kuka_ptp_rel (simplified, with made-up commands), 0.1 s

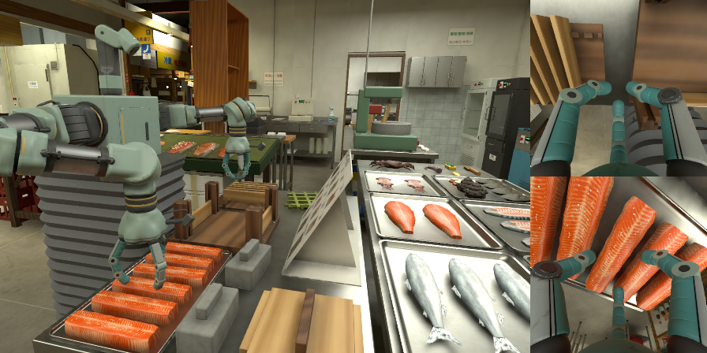R joints 103 74 -117 126 -122 91 -65, 360 -366 60, 0 1 -100, 0 -100 -1, 70, tips 0 -44 147, 37 21 147, -37 21 147. L joints 94 46 -88 130 -122 113 -12, 380 186 146, 1 0 -100, 52 -85 0, 24, tips 0 21 146, 17 -10 146, -17 -10 146. Torso joints 325. Base. Camera 743 -902 427, -23 94 -24, 97 24 1

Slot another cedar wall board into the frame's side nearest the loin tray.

R: GRIP(70.3)
L: PTP_REL {A1 0.28, A2 3.23, A3 -1.44, A4 -0.04, A5 -0.07, A6 -1.07, A7 -6.73}
L: GRIP(25.3)
